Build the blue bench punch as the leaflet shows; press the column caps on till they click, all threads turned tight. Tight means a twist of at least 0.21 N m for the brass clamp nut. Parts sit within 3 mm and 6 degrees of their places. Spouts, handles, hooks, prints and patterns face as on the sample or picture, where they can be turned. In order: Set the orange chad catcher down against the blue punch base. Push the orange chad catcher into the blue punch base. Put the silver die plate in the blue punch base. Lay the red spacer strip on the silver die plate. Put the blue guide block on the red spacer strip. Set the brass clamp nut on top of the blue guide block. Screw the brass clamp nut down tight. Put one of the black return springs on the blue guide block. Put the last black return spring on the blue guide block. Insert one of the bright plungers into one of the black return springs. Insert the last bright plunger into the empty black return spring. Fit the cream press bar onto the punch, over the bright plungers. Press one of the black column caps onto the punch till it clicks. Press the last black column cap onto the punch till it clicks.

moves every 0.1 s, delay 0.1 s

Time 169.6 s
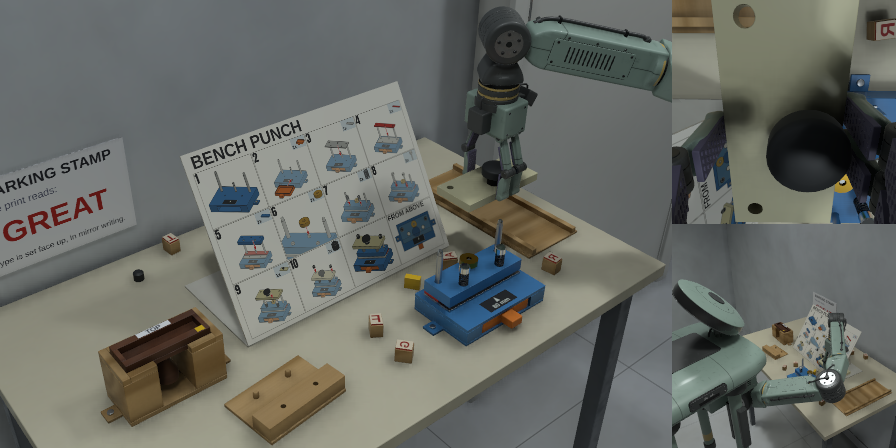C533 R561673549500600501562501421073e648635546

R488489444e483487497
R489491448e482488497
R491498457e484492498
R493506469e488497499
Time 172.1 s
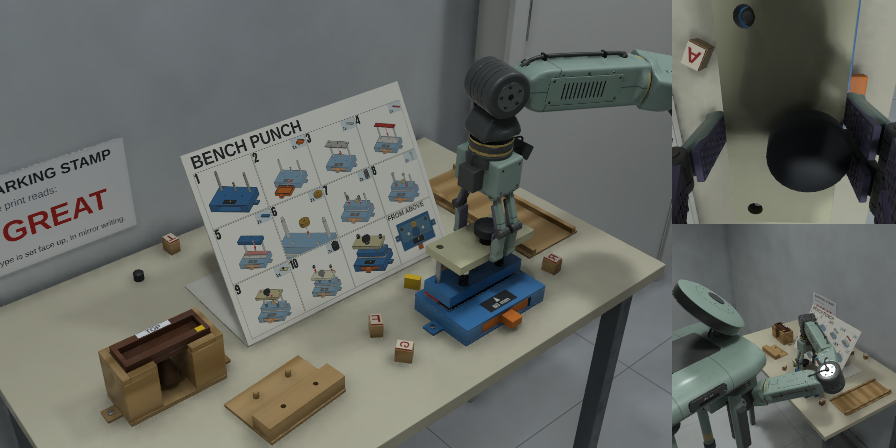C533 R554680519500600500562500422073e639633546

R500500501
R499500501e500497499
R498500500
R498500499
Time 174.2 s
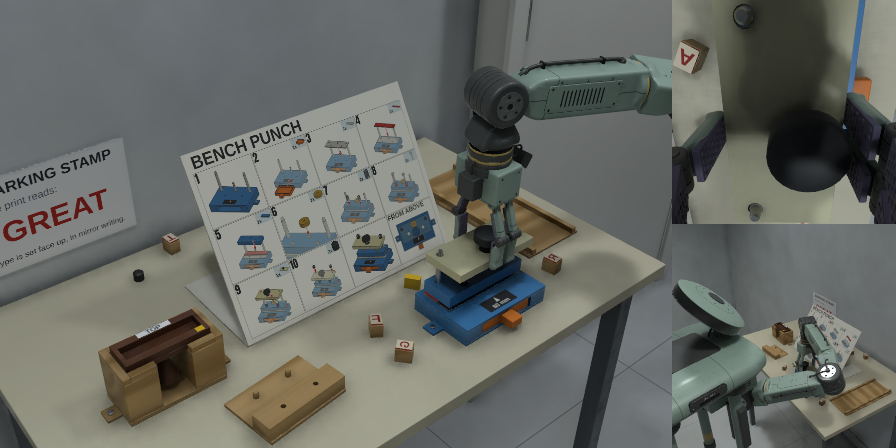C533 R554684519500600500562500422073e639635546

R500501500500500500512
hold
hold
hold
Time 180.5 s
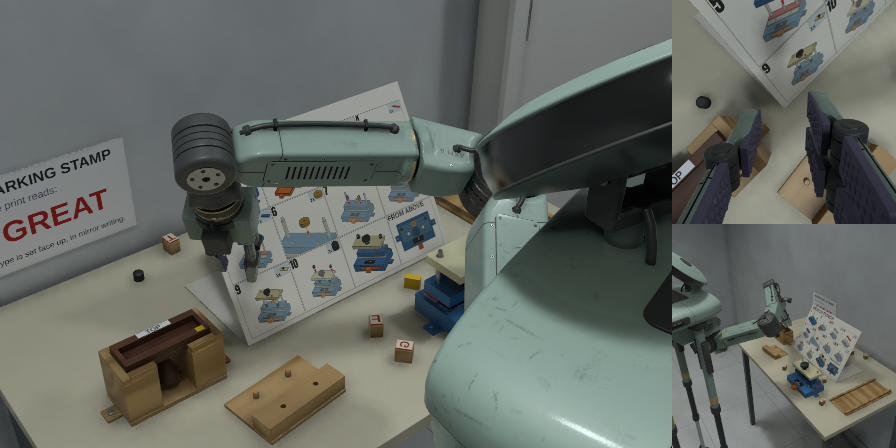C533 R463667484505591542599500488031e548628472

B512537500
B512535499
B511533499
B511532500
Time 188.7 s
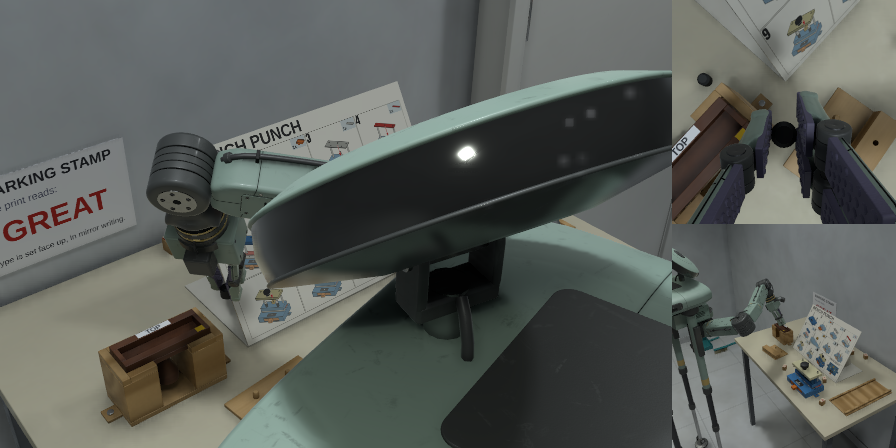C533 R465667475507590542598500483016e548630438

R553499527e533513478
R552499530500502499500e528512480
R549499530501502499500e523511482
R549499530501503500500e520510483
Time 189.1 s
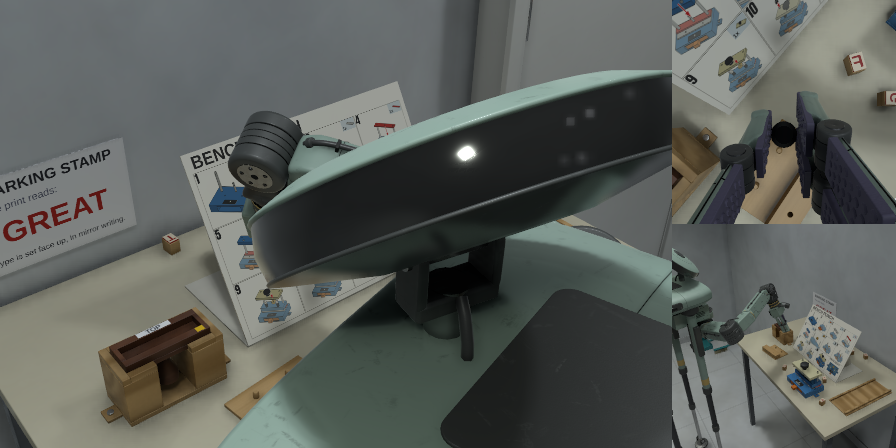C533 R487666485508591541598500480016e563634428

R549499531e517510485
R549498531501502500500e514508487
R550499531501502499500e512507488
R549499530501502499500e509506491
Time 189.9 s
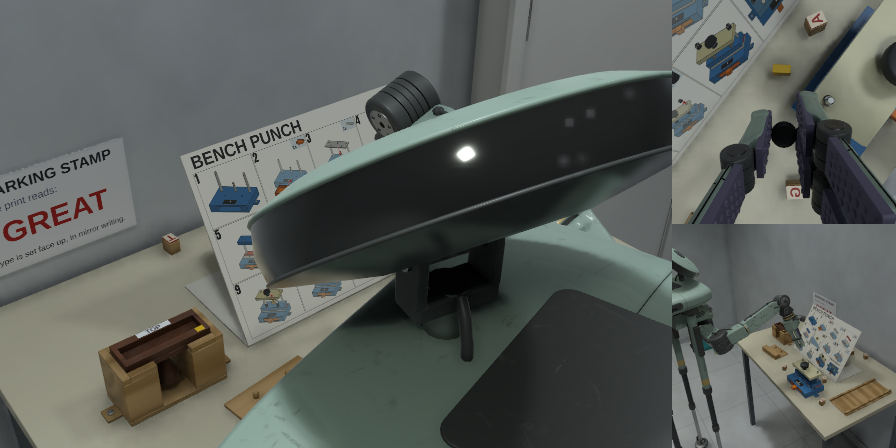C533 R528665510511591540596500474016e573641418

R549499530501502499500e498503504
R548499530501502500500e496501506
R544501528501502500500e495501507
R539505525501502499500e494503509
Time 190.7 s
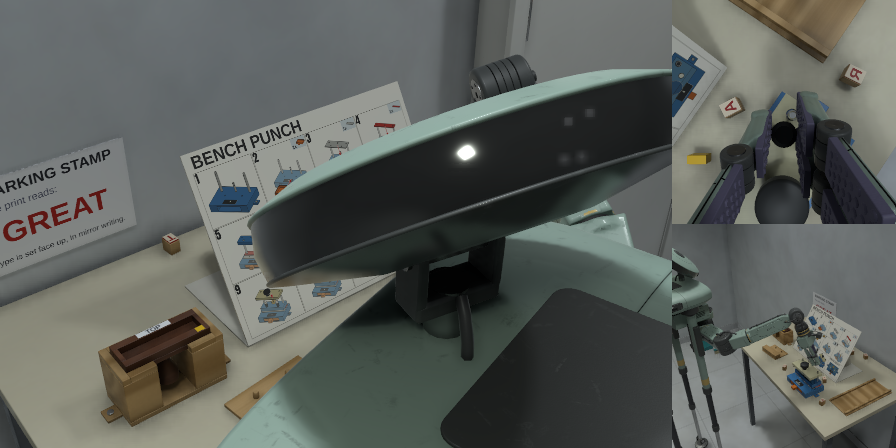C533 R562669531513591540595500469016e571644423

R504509504
hold
hold
hold
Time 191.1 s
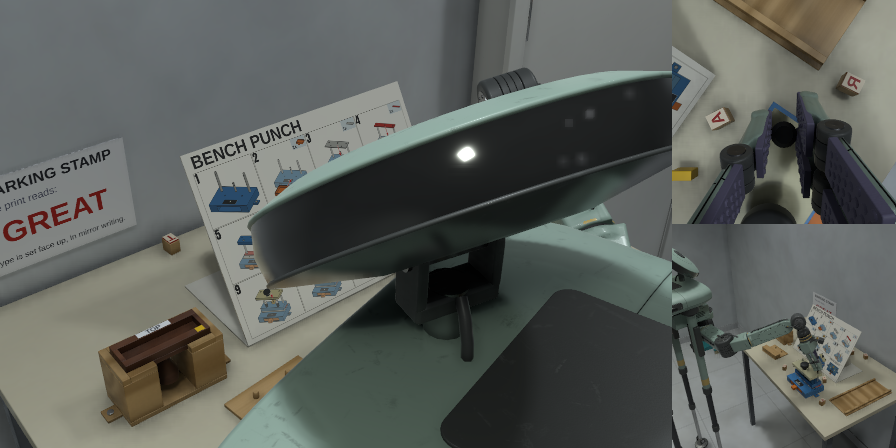C533 R564673533513591540595500469016e571646423

R499504500
R499508500500500501500
R499510500
R499508500
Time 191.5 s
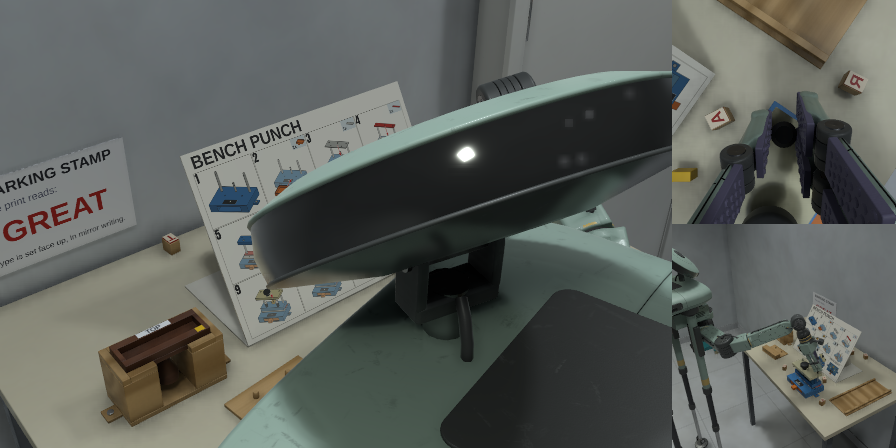C533 R564675533513591540595500469016e571647423

hold
hold
R500500500
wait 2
R500502501
R501505501
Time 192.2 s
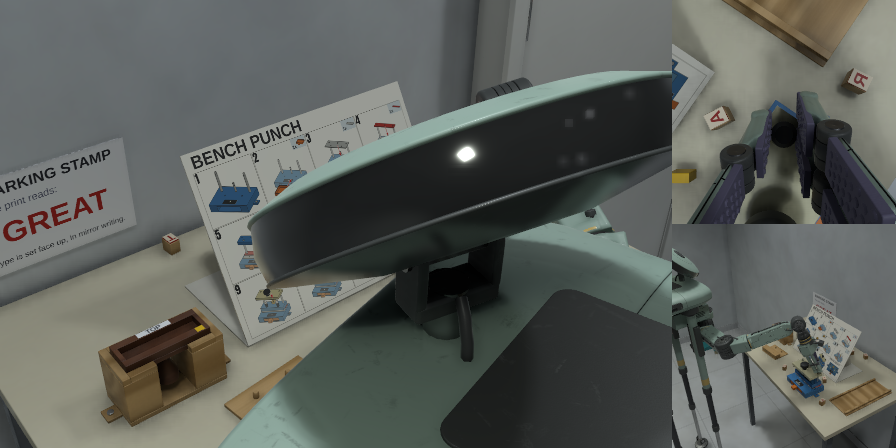C533 R564677533513591540595500469016e571648423

R501507501
R501508502
R501510502
R501512502
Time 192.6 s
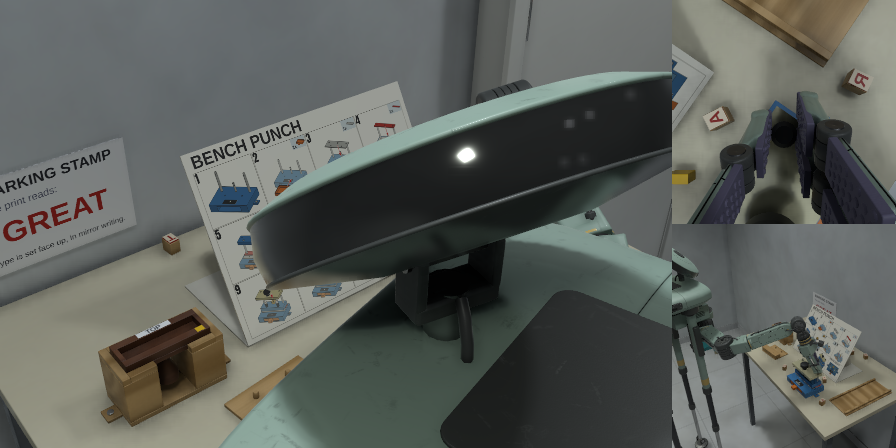C533 R564678533512590541595501470016e571649423

R501512503
R501512503
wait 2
R501509502
R500506502
R500503501
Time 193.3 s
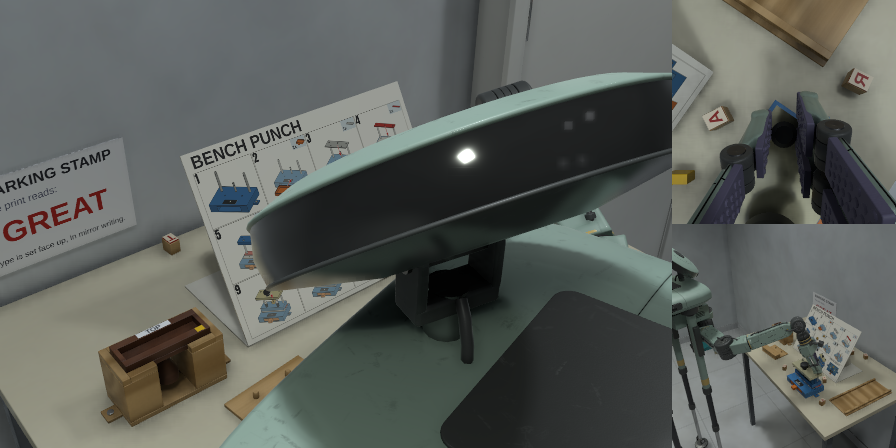C533 R564678533513590541595500470016e572649423

R500500501
R500499500
R500498500
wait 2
R500499500500500500510
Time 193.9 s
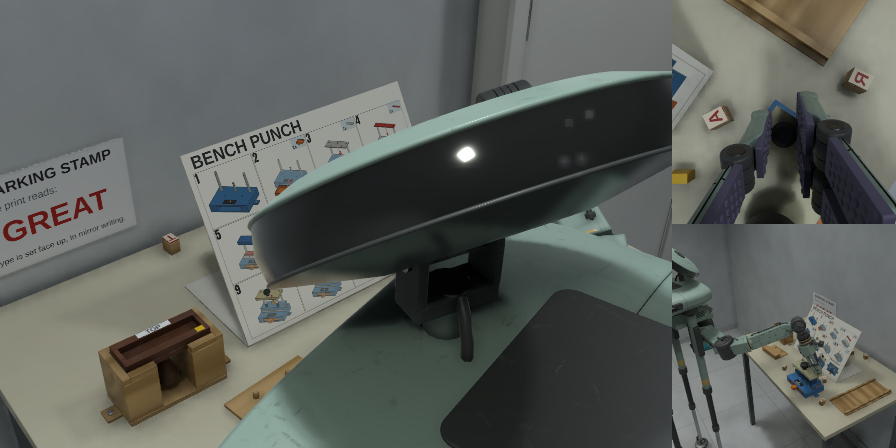C533 R564678533512591540595500470016e571649423

R500500500500500500508
hold
hold
hold
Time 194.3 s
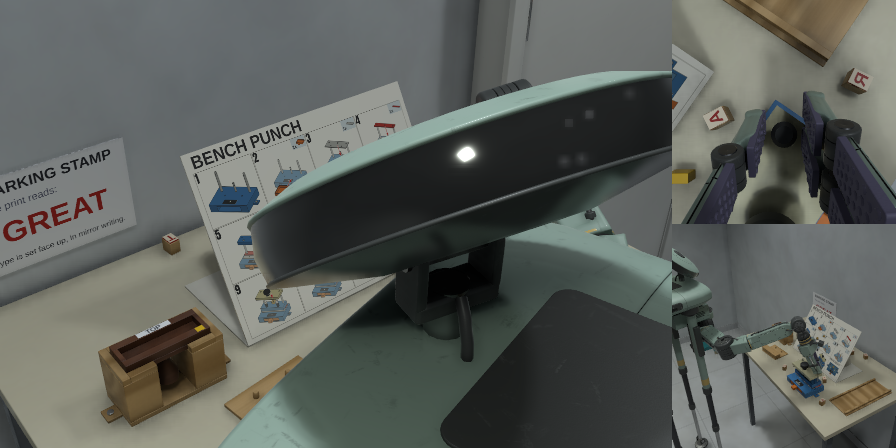C533 R564678533512591540595501470024e571649423

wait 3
R500493500e499493500
R499484500500500500506e497488501
R496474498e496484501
R491471494499499500500
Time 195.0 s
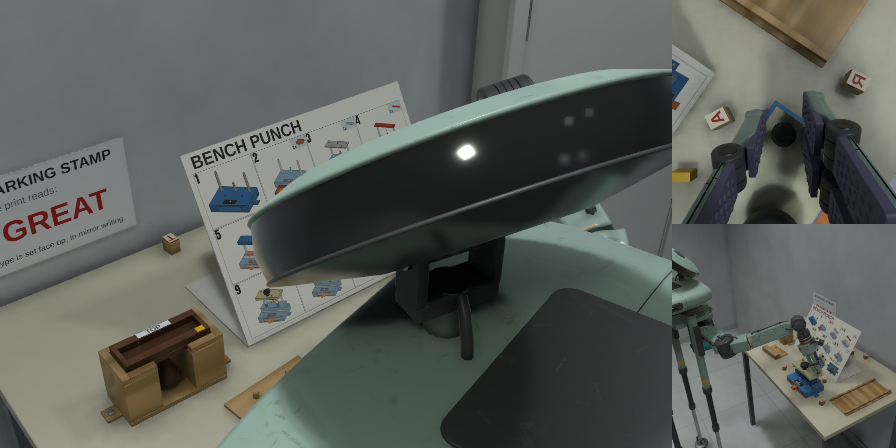C533 R564675533513591540595500469025e571647423

R478478485499497500500
R464490475498495500500
R456498470497494499500e507498491
R454500468496494499500e505496492
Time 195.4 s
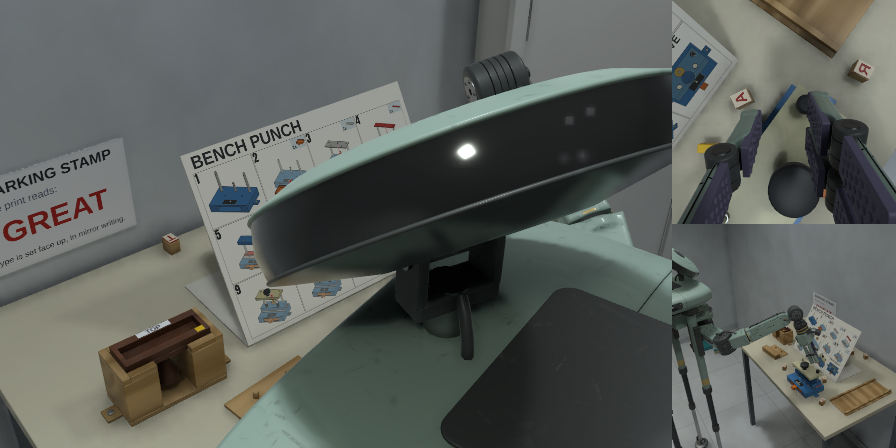C533 R555666527511591540596500473030e571643422

R454501468496494500500e503496495
R452501467496493500500e502497496
R452501467496493500500e500497499
R452501466495493500500e498498502
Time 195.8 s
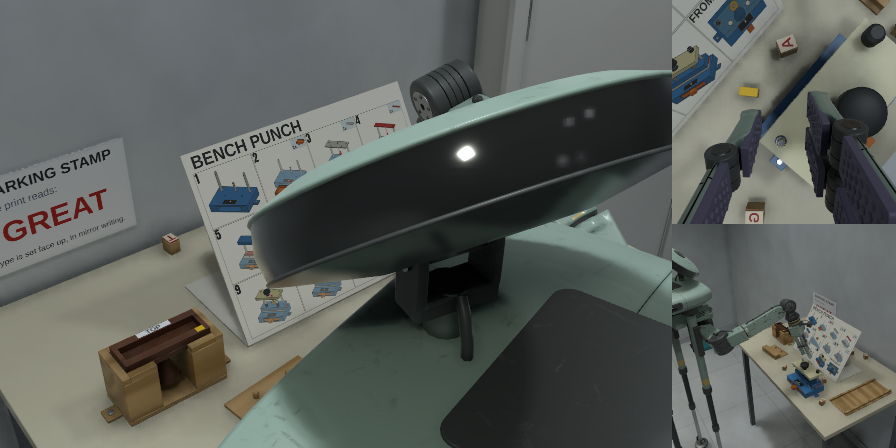C533 R536666514509593537598498482030e573641419

R452501467495493500500e496496504
R452502467496493500500e494496506
R452501467496494500500e492495508
R452501467496494500500e490492509
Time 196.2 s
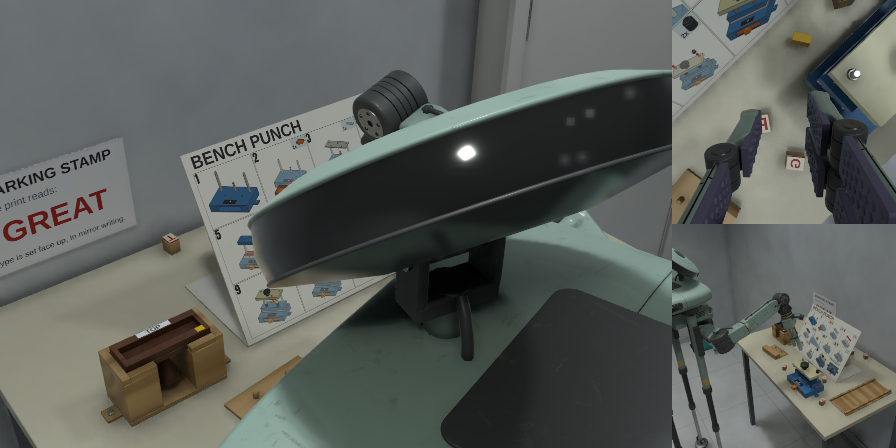C533 R517666501507594532600496491030e572640420

R451501469495493500500e488481507
R450502470495492500500e485478508
R449501472495491500500e480483514
R449502474495491500500e477492520
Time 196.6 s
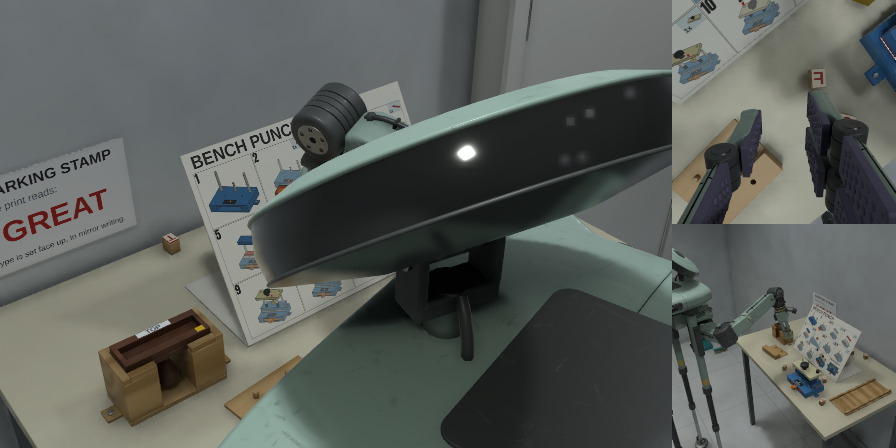C533 R497667488504596528600495501030e567633423

R448503479494489500500e472495524
R447503483493488500500e467496526
R445504489492486500500e461499529
R443504495492485499500e454500531
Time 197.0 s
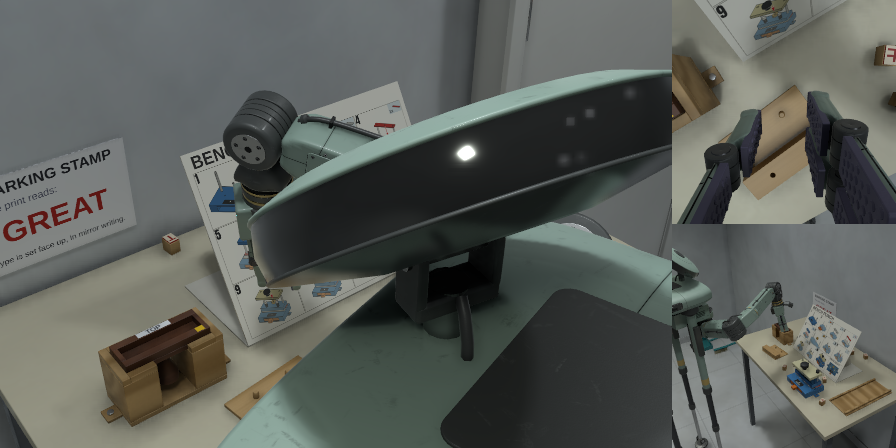C533 R476668479502598521599495516030e556630432

R445505504492484499500e451503530
R446506511492484499500e448505527
R452506523492486500500e448507523
R458507532494487500500e448508520
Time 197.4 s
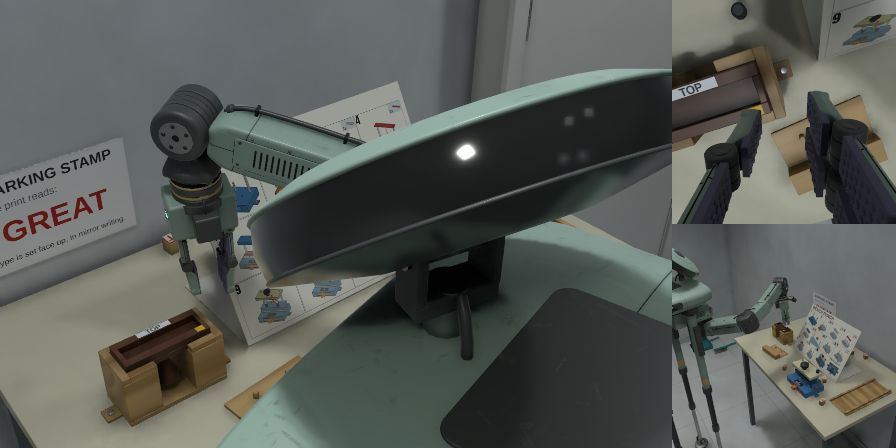C533 R454670480500600509593496538030e536631445

R467512536496490500500e455510515
R475519533497493500500e464513511
R485528523498496500500e479517508
R493535513500498500500e494519506
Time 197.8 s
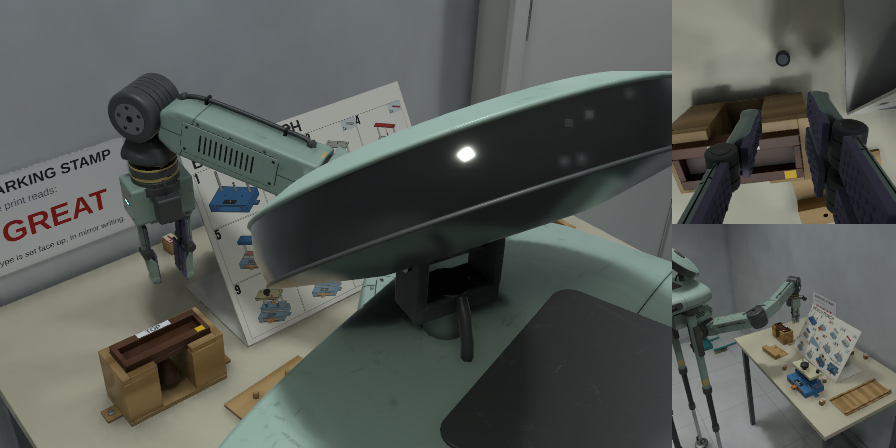C533 R439674493500600500586500551030e516635451

R499538505e505519504
R501538503e508519503
R501532501e507516502
R500523500e505511501
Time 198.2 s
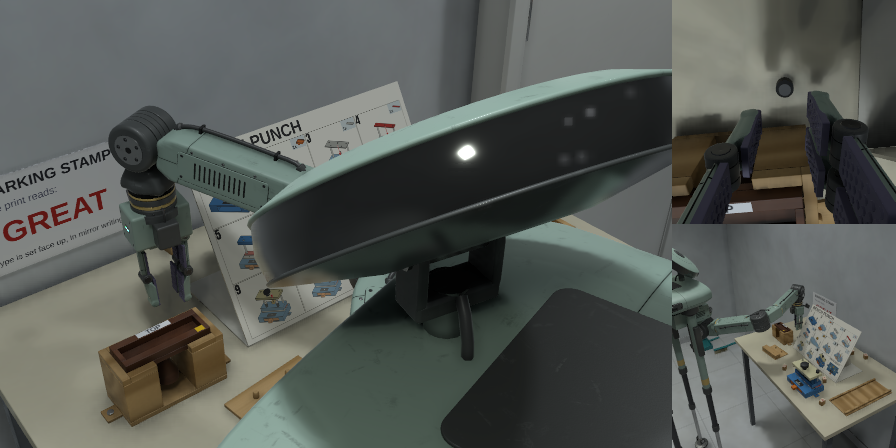C533 R437689496500600500585500553030e515642454

R500510500
hold
hold
R500500500
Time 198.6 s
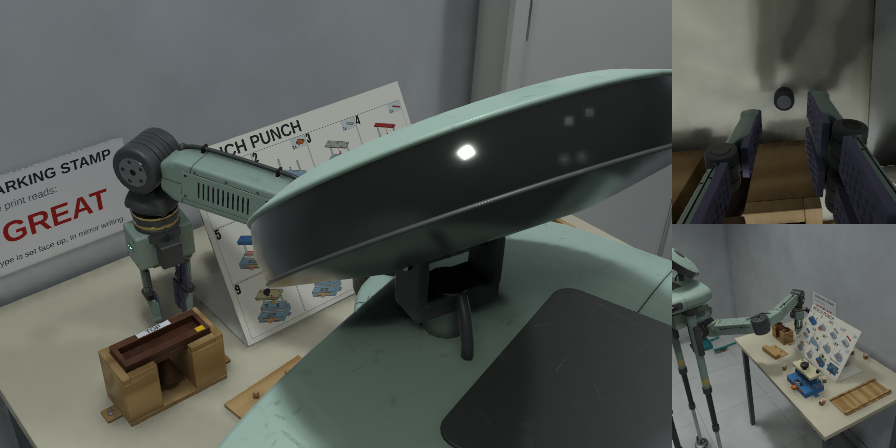C533 R437695496500600500585500553030e516645454

R500501500
R500505500
R500511500
R499517501
R499520501
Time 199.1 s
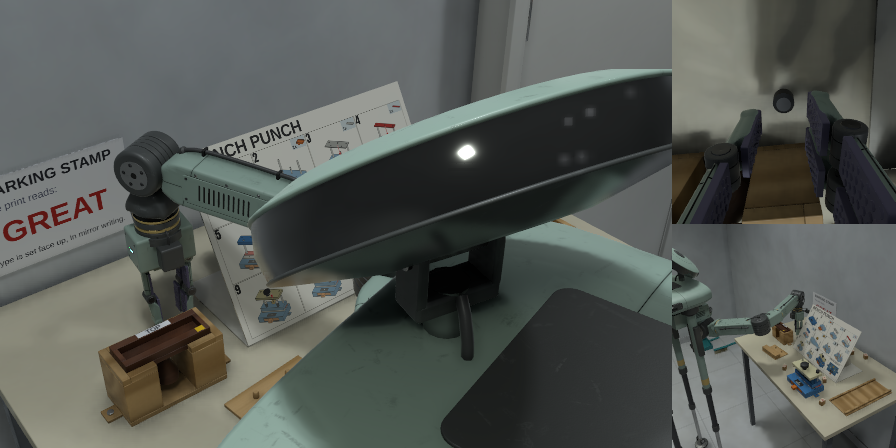C533 R437697496500600500585500553031e516647454

R499517501
R500512500
R500508500
R500508500
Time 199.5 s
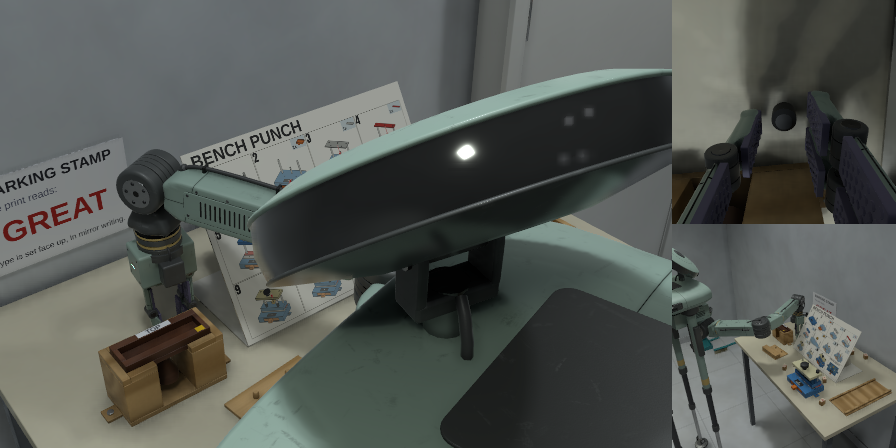C533 R437704497500600500585500553030e516650455

R500507500
R500506500e502499499
hold
R500501500
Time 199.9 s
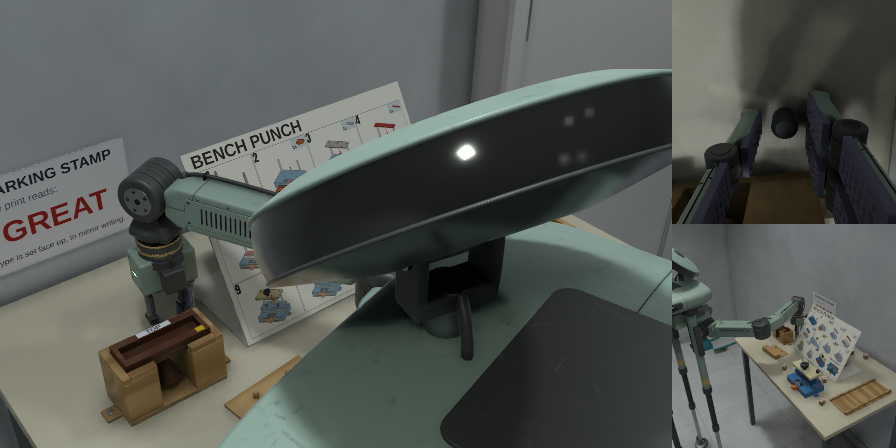C533 R437707496500600500585500553030e516652455

hold
R500500500500500501478
hold
hold
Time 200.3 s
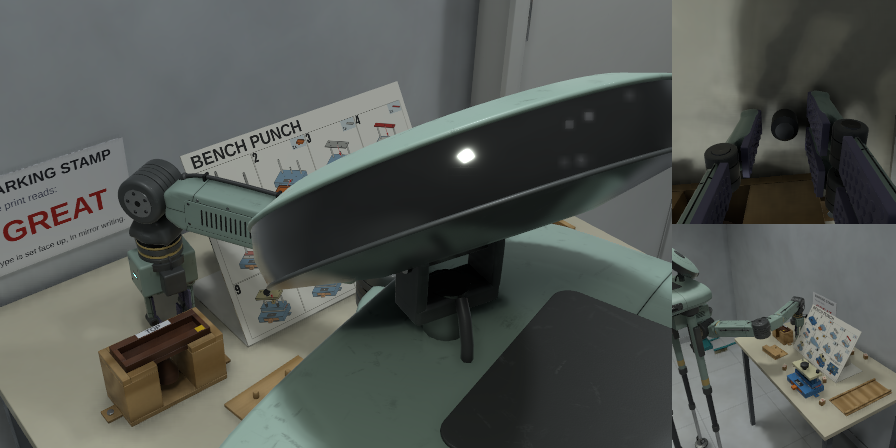C533 R437707496500600500585500553030e517651455

hold
hold
hold
hold
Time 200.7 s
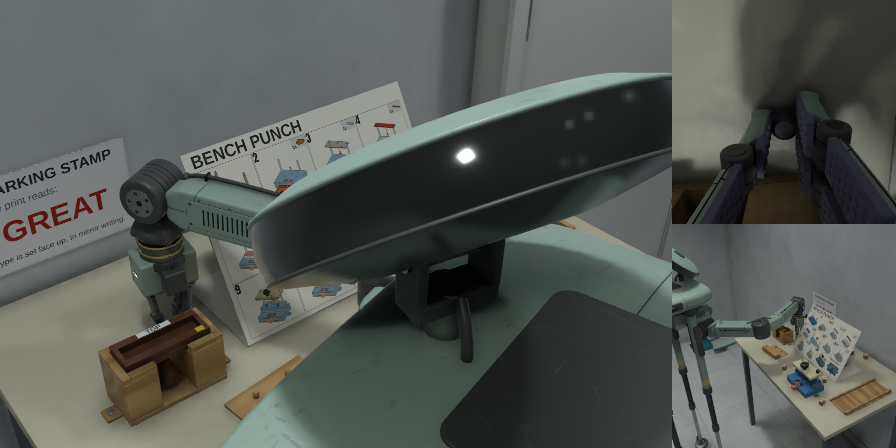C533 R437707497499600500585501553016e517651455

hold
hold
hold
R500493500
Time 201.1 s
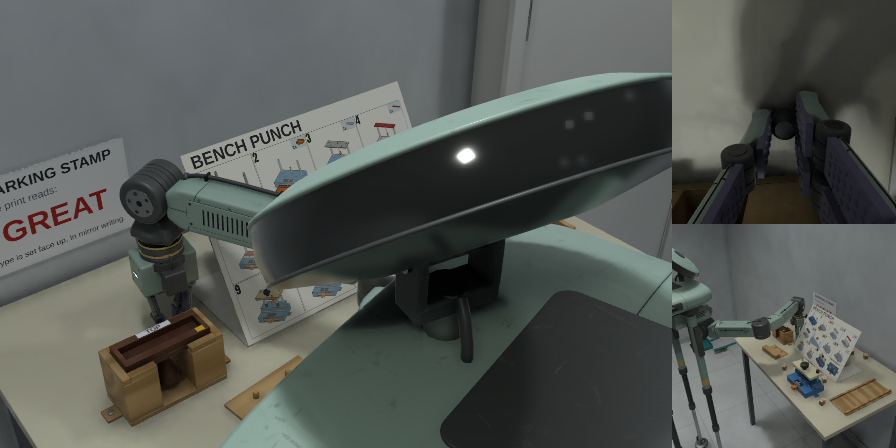C533 R437707497499600500585501553015e517651455

R500484500
R500470500
R500460500
R500451500e494475497
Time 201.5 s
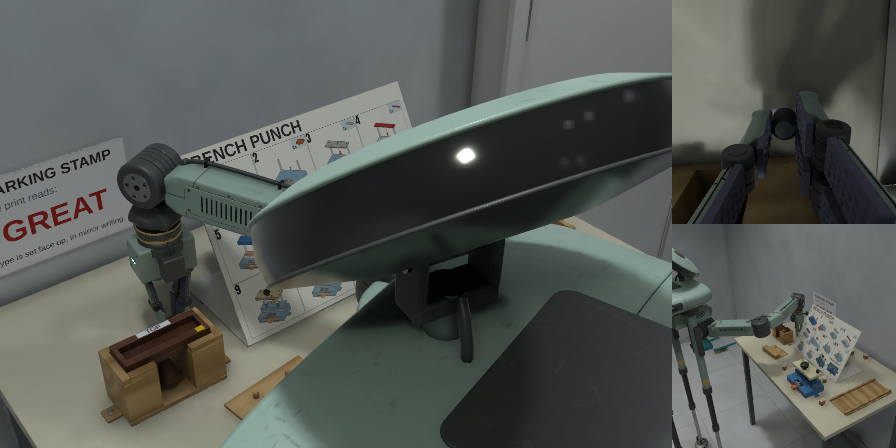C533 R437699497499600500585501553015e517649454

R500449499e492471496
R503449496e496472495
R507456490500502499500e502478494
R516467479500505499500e518482492
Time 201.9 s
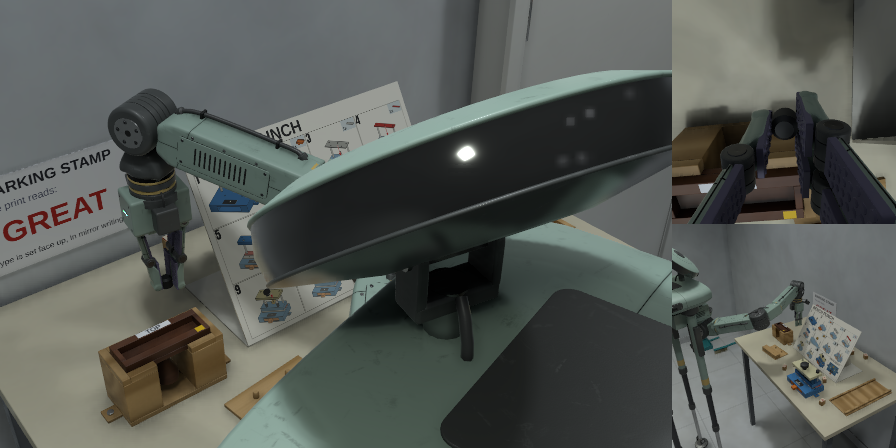C533 R437678495499600500585501553015e515639453

R524479468500507500500e532488490
R533489465499509500500e542494488
R541494466499510500500e547497485
R547495475498511500500e548497482
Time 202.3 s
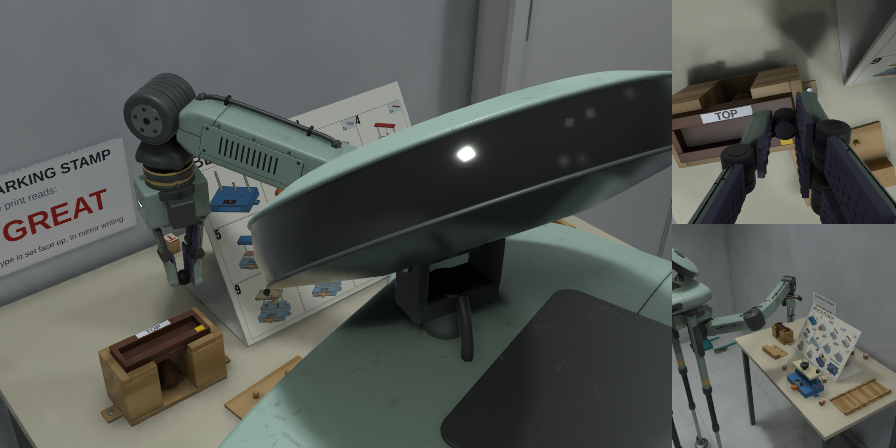C533 R448670483500600501590500543015e526633449

R551496485498511500500e546499480
R554496495499510500500e542501479
R556497502499510500500e541503477
R555497508499510500500e534503479
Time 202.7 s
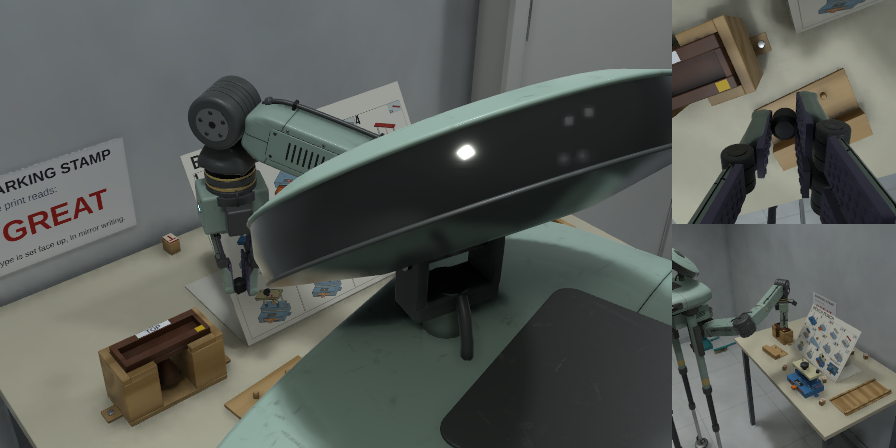C533 R469668478499600501595501530015e545632440

R554498514499510499500e530494476
R552499519500510499500e525488475
R550499522500509499500e520491479
R551499525501509500500e516499485
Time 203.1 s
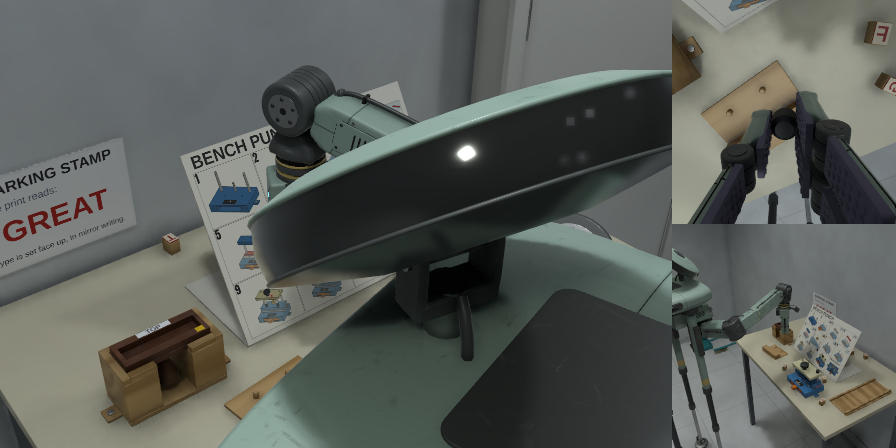C533 R491667484500600500599501516015e558631431

R548500527500509500500e511503491
R547500529500509499500e508504494
R546500529500508499500e504503497
R546500530501508499500e502502499
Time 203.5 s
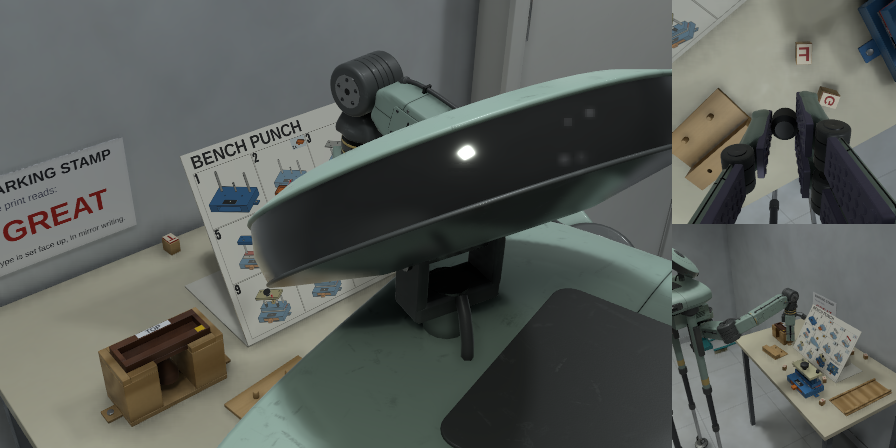C533 R510667495499600499600501503015e563631426

R546500530501508499500e500502501
R545500530501508499500e497501504
R542502528501508499500e495502506
R533508522501506499500e497505504
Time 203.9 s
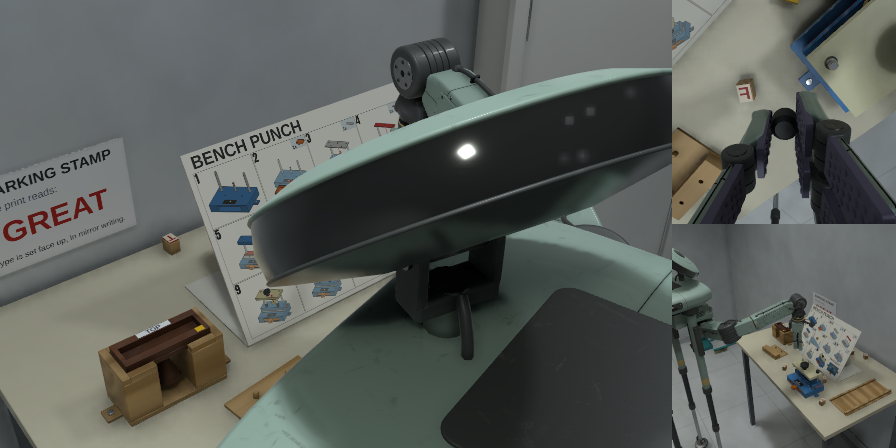C533 R529667507499600500600501492015e563632427

R524515516501504499500e499508504
R512519509e502509502
R505517504500501500500
R500510501
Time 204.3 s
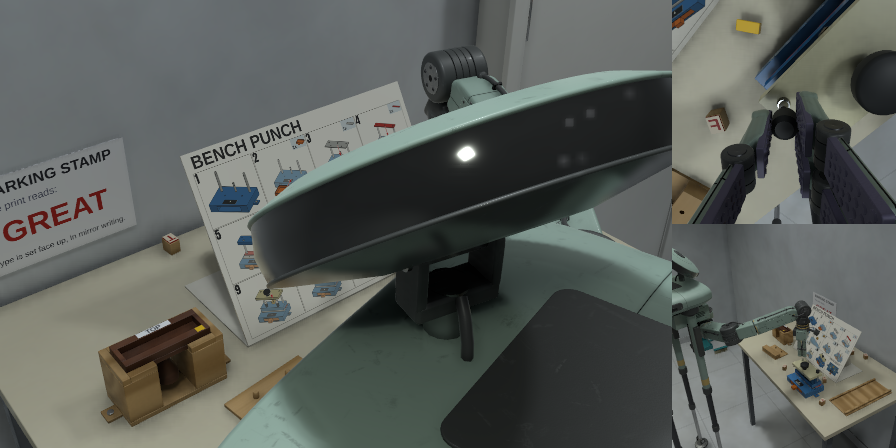C533 R538673512500600500599500487015e563635428

hold
R499500500
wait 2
R500502500500500501500
R499505499500500502500
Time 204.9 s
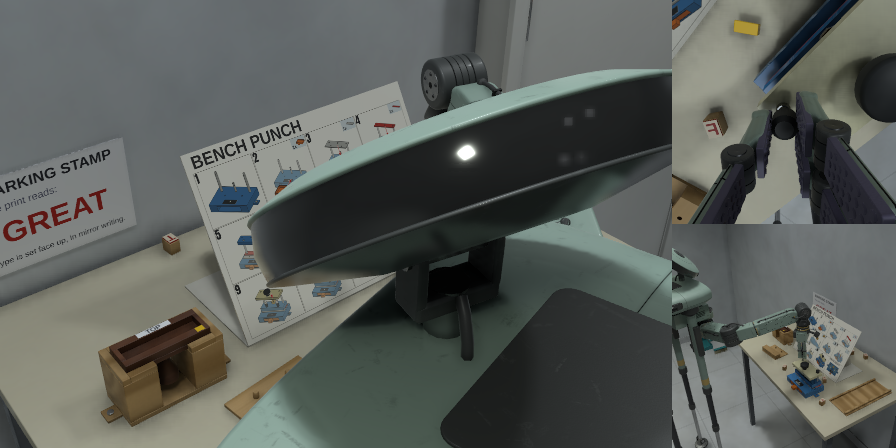C533 R538675512500600500599500487015e563636428

R499507499
R499507500501500502500
R500506500
R501505500500500500500
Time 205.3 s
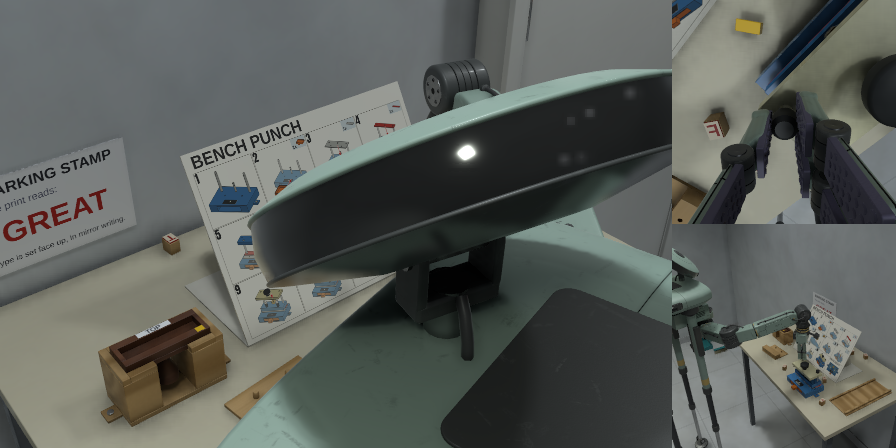C533 R538677512497600500599503487015e564638428

R500504500
hold
R500500500
hold
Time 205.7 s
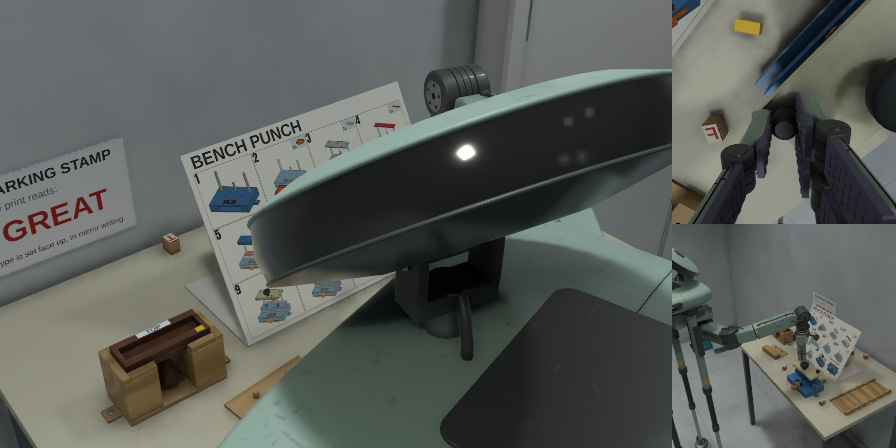C533 R538678512497600500599503487015e565639428

hold
R500502500
R500505500
R500507500
R500509500
R500511500
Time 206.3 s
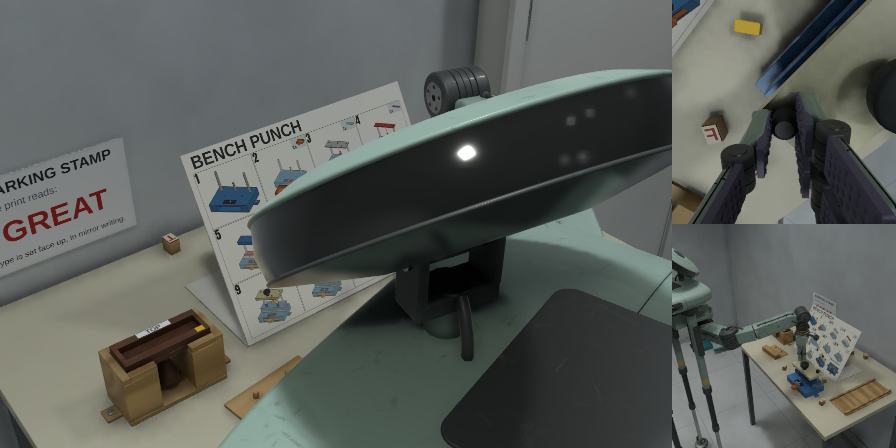C533 R538679512497600501599503487015e565640428

R500513500
R500513500
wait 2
R500510500
R500506500
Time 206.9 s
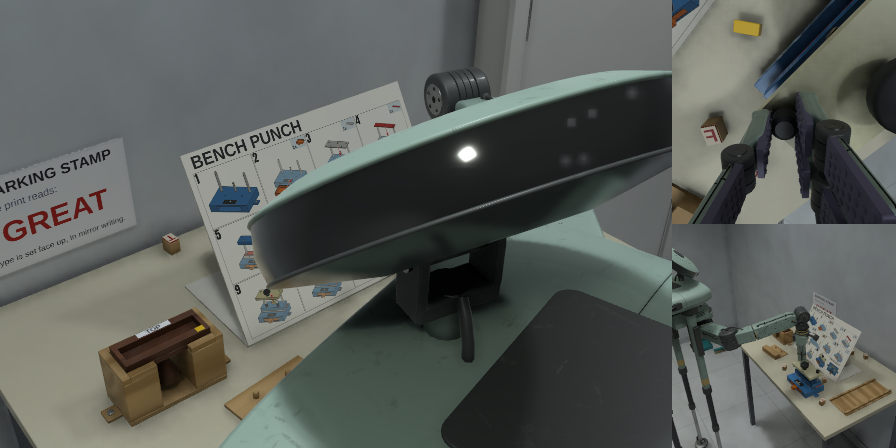C533 R538679512497600501599503486015e565640428

R500503500e499498501
R500500500e499496500
R500499500
R500498500
